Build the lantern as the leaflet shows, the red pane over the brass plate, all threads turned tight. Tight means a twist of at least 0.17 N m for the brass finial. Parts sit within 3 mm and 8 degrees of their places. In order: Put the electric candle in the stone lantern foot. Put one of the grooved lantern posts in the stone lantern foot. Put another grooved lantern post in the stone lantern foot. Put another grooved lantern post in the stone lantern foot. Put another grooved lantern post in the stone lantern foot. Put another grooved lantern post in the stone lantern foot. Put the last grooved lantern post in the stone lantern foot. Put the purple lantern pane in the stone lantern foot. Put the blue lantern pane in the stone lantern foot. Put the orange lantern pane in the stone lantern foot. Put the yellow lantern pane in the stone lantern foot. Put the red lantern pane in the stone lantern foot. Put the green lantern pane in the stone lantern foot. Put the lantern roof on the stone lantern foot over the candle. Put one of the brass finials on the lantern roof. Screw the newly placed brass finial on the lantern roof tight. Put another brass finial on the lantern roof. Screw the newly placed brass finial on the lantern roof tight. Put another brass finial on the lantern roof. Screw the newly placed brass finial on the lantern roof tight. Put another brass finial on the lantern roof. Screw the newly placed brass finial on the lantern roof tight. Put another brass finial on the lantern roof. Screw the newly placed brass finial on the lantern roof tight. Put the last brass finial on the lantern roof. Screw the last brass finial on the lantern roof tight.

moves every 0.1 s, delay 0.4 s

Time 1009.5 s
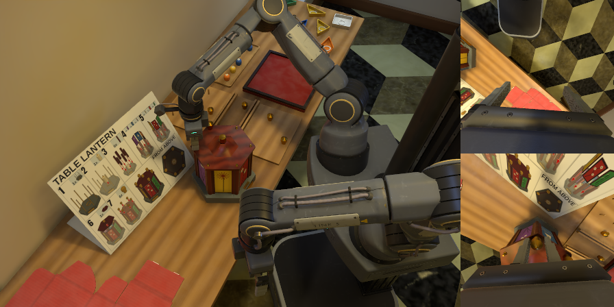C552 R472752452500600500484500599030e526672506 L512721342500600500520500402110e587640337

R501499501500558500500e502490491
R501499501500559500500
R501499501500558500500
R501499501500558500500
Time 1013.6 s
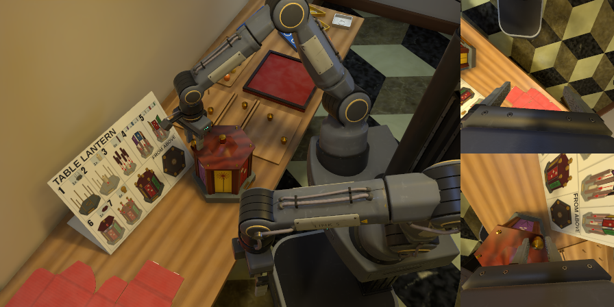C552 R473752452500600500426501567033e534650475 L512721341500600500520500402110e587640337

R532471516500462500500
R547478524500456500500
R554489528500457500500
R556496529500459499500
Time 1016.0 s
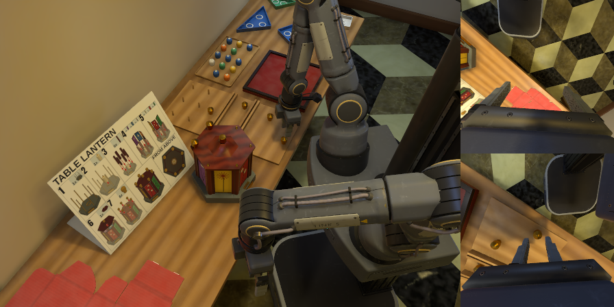C552 R548781491500600500519500402033e552645493 L512721342500600500520500402110e587640337

hold
R500513498
R499525498
R498528499
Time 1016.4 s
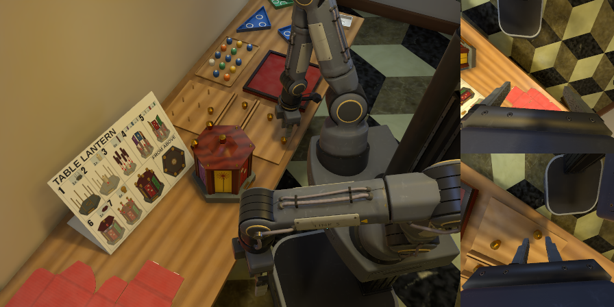C552 R548782491500600500519500402033e551645492 L512721342500600500520500402110e587640337

R500524500500500501467e446541479
R502515501e468527487
Re489510495
R501500500
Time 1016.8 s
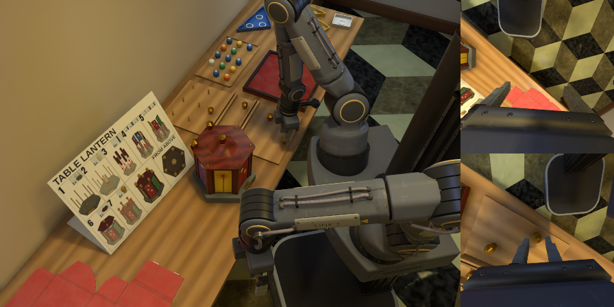C552 R547789490501600500519500402033e535652486 L512722341500600500520500402110e587640337

hold
hold
R501497499
R501485500
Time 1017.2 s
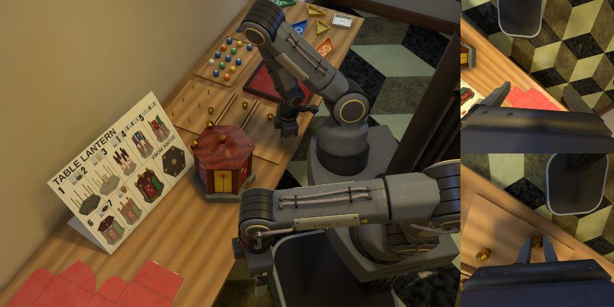C552 R547794491500600500519500402023e521663480 L512722342500600500520500402110e587640337

R501472499
R500470498500497500500
R498473498500493500500
R495476499501492500500
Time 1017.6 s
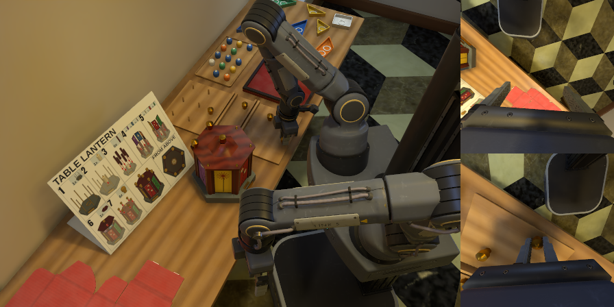C552 R547793490500600500519500402023e521663480 L512722342500600500520500402110e587640337

R495475501501492500500
R495474498500489499500
R487467493500475500500
R478460487500459500500
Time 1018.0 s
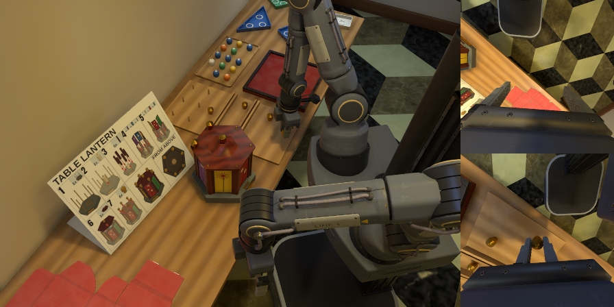C552 R546781490499600500525500403023e548646491 L512721342500600500520500402110e587640337

R473455485499450500500
R469452484499445500500
R468452484499442500500
R468453485500442500500
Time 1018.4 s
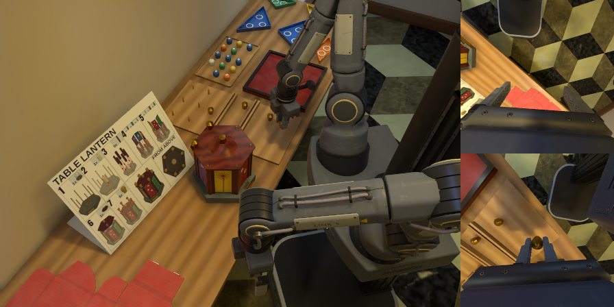C552 R542768488500600501551501414023e572639494 L512721342500600500520500402110e587640337

R465458484500443500500
R461466482500444500500
R459480481500447500500
R458494480500451500500
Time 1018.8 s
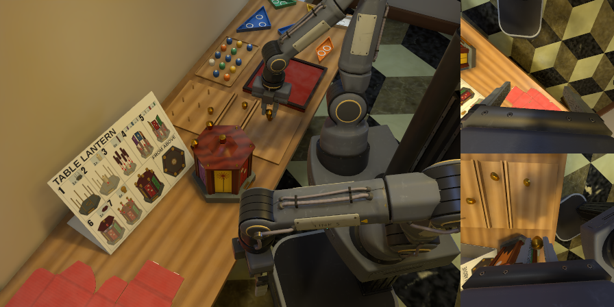C552 R529748482500600500598500479023e587638491 L512721342500600500520500402110e587640337

R468509485500464501500
R482518491500480501500
R493519497500491501500
R498514500
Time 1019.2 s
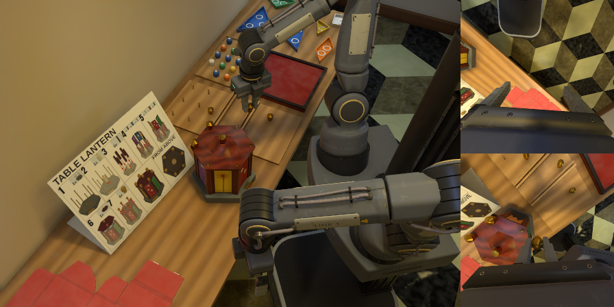C552 R514736475500600500588500548023e580638492 L512721342500600500520500402110e587640337

R500509500
R501507500
R501505500
R502504500
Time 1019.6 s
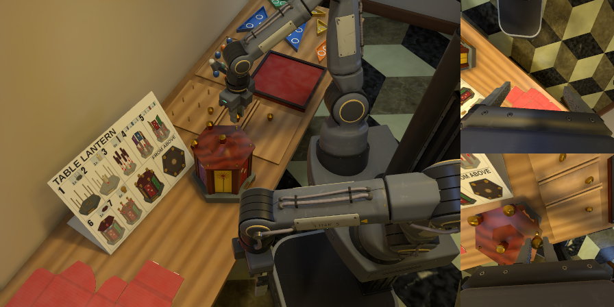C552 R504743470500600500564500577023e566640491 L512721342500600500520500402110e587640337

R502503500
R501502500
hold
hold
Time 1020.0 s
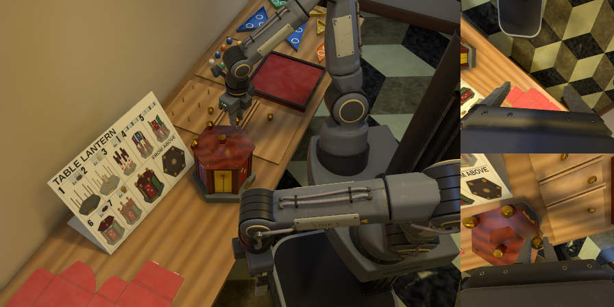C552 R504746470500600500565500576023e564640491 L512721342500600500520500402110e587640337

R501502500500488500500
R501505500500475500500
R501505500500470500500
R501504500499471500500
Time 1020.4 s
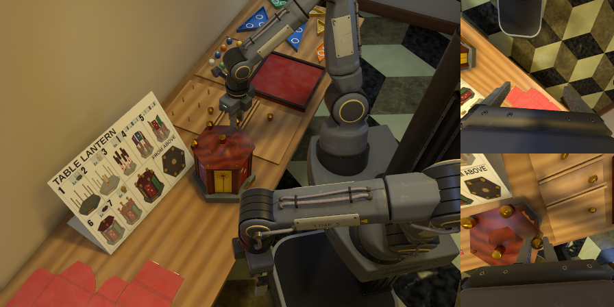C552 R504747470500600500565500576023e563640491 L512721342500600500520500402110e587640337

R501504500499473500500
R501504501500476500500
R501504501500479500500
R501503500500488500500
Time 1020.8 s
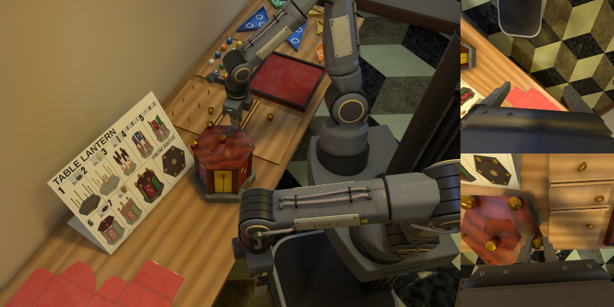C552 R504749470500600500539500592023e562641492 L512721342500600500520500402110e587640337

R500502500500516500500
R500503500500543500500
R500503500500557500500
R500503500500560500500
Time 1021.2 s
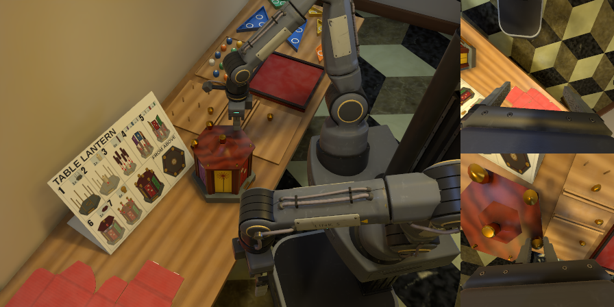C552 R504751470500600500502500600023e560642492 L512721341500600500520500402110e587640337

R500503500500562500500
R500503500500562500500
R500503500500563500500
R500502500500561500500
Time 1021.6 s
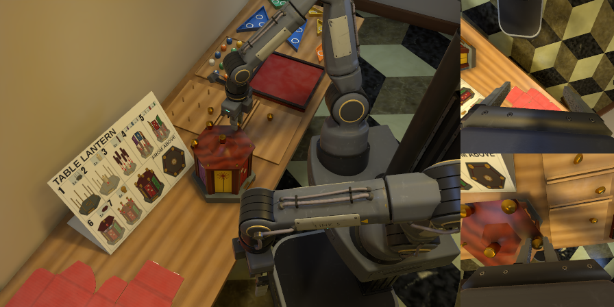C552 R504751470500600499559500581022e560641491 L512721342500600500520500402110e587640337

R499502500500562500500
R499503500500561500500
R499502500500561500500
R499502500500561500500e497498491
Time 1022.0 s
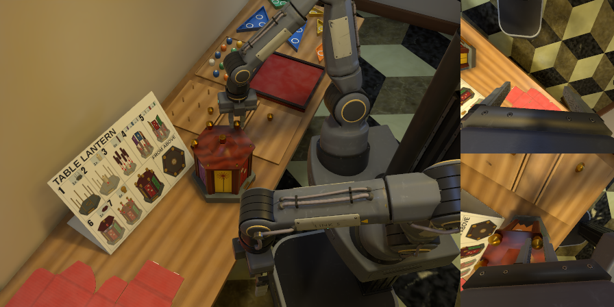C552 R504751470500600500600500504022e560641490 L512722342500600500520500402110e587640337

R499502501500561500500
R499502501500561500500
R499502501500562500500
R499502501500562500500
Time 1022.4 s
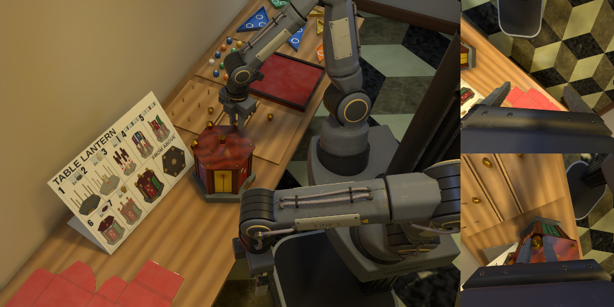C552 R504751470500600500574500433022e560640488 L512721342500600500520500402110e587640337

R499502501500562500500
R499502501500562501500
R500502501500563501500
R500502501500562501500
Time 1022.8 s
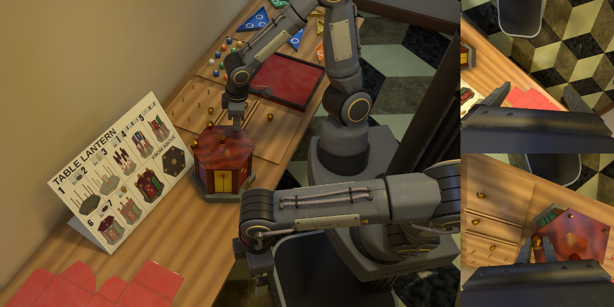C552 R504751470500600500484500401022e560639485 L512721341500600500520500402110e587640337

R500502501500561500500
R500502501500562500500
R500502501500562501500
R500502501500558500500
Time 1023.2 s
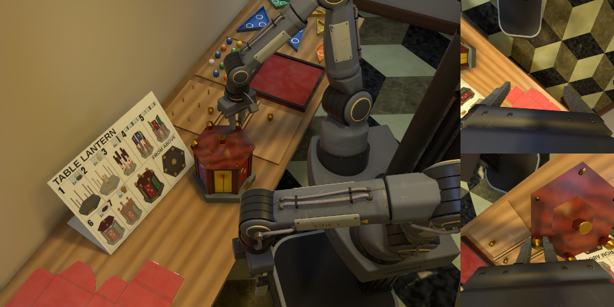C552 R504751470500600500413500451022e560639483 L512721341500600500520500402110e587640337

R500502501500537500500
hold
hold
hold
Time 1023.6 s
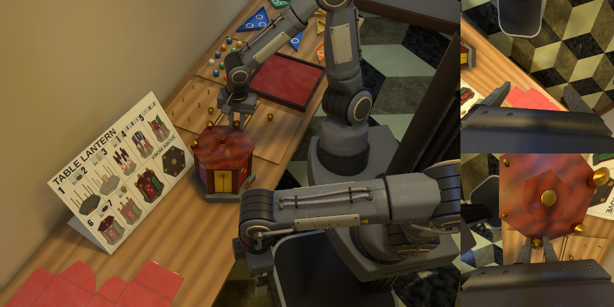C552 R504751470500600500407501536022e560638480 L512721341500600500520500402110e587640337

R500502501501495500510
R500502501501487500507
R500502501500468500500
R499502501500451500500
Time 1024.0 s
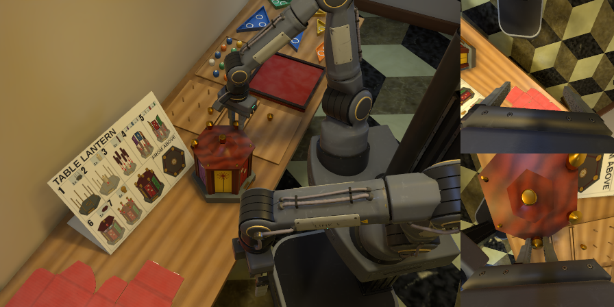C552 R504751470500600500416501555022e560638479 L512721341500600500520500402110e587640337

R499502501500441500500
R499502500500440500500
R498502500500439500500
R500501500500441500500
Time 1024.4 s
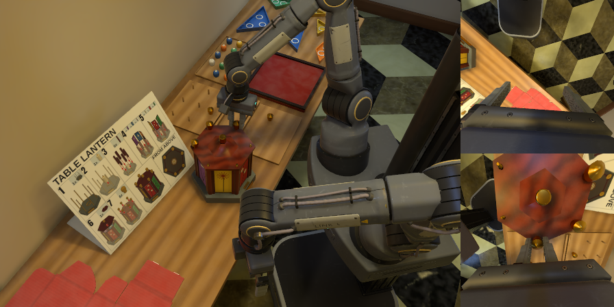C552 R504751470501600500403501523022e560638479 L512721341500600500520500402110e587640337

R501499500500441500500
R501499499500439500500
R501499499500439500500
R502499499500440500500
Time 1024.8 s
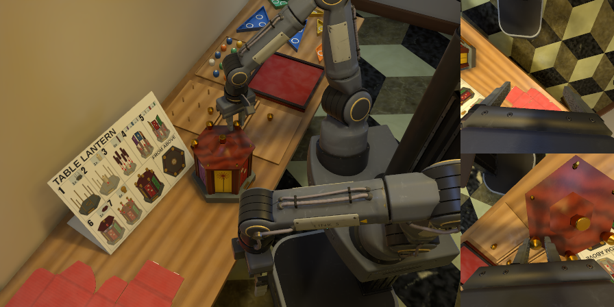C552 R504752470501600501414501449030e559639482 L512722342500600500520500402110e587640337

R502499500500440500500
R502499500500440500500
R502499500500440500500
R501499500500439500500
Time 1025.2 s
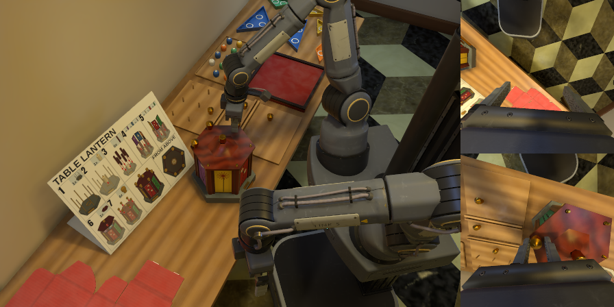C552 R504751470500600501485501401029e559639485 L512721342500600500520500402110e587640337

R501500500500439500500
R502500500500440500500
R502499501500441500500
R502499501500440500500
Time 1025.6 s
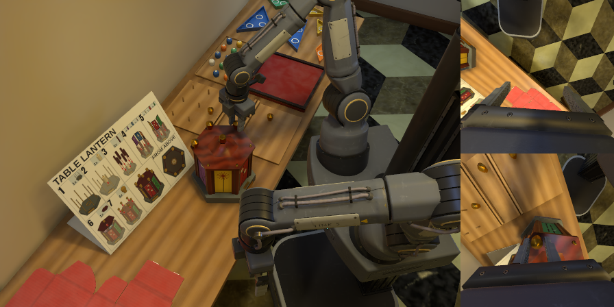C552 R504751470500600500575500434029e560640487 L512721342500600500520500402110e587640337

R501499501500441500500
R501499501500442500500
R501499501500448500500
R501500500500456501470
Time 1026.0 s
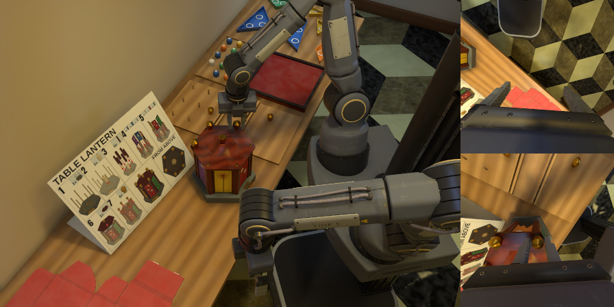C552 R504751470500600500598500518029e560641489 L512721342500600500520500402110e587640337

R501500500500468501500
R501499500500484500500
R501499500500515500500
R501499500500544500500
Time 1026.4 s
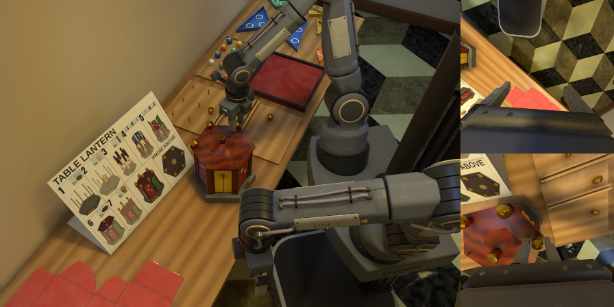C552 R504751470500600500555500583029e560641491 L512721342500600500520500402110e587640337

R501499500500558500500
R501499500500560500500
R501499500500559500500
R501499500500560500500
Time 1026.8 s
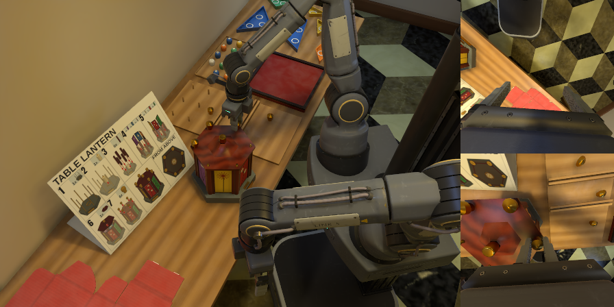C552 R504751470500600500554500584023e560641491 L512721342500600500520500402110e587640337

R501499500500561500500
R501499500500561500500
R500499500500559500500
R500499500500560500500
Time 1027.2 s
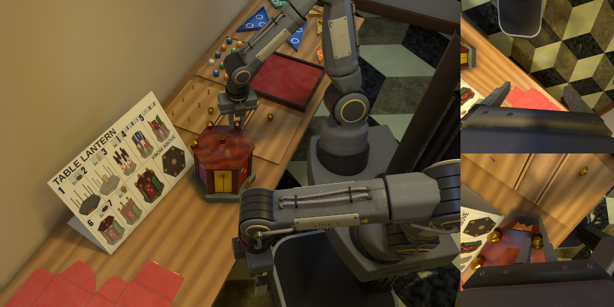C552 R504751470500600500597500523023e560641490 L512721342500600500520500402110e587640337

R500499500500560500500
R500499500500559500500
R500499500500560500500e499498491
R500499500500559500500
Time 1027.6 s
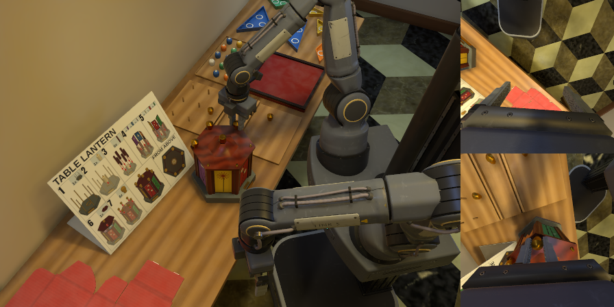C552 R504751470500600500571500429023e560640488 L512721342500600500520500402110e587640337

R500499500500560500500
R500499500500560500500
R500499500500561500500
R500499500500560500500
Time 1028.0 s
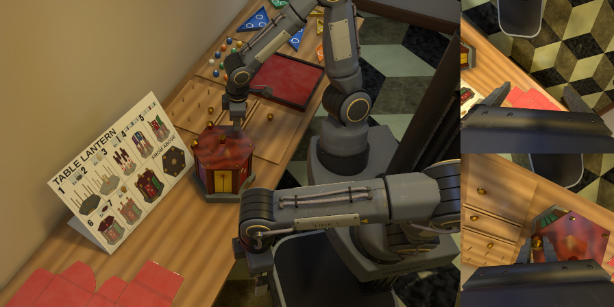C552 R504751470500600500502500400023e560639486 L512721342500600500520500402110e587640337

R500499500500561500500
R501499500500560500500
R501499500500560500500
R501499500500556500500
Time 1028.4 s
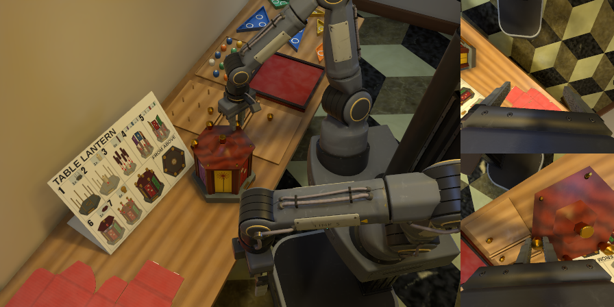C552 R504751470500600500416500445023e560639483 L512721342500600500520500402110e587640337

R501499500500535500500
R501499500500513500500
hold
hold
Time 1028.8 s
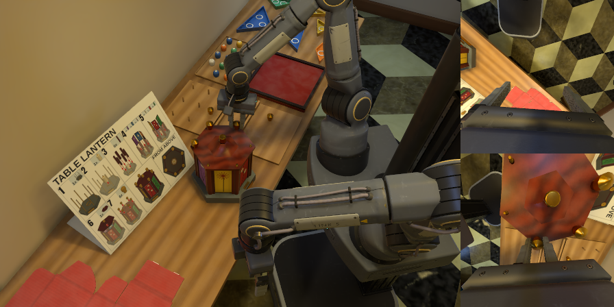C552 R504751470500600500402500520023e560638480 L512721342500600500520500402110e587640337

R501499500500494500510
R501499500500485500507
R501499500500467500500
R501499500500449500500
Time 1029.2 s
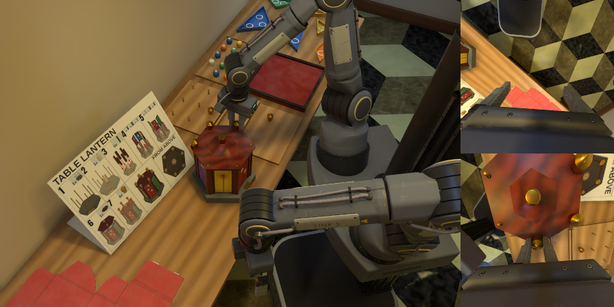C552 R504751470500600500413500549023e560638479 L512721342500600500520500402110e587640337

R501500500500441500500
R501500500500441500500
R501499500500440500500
R502499500500439500500
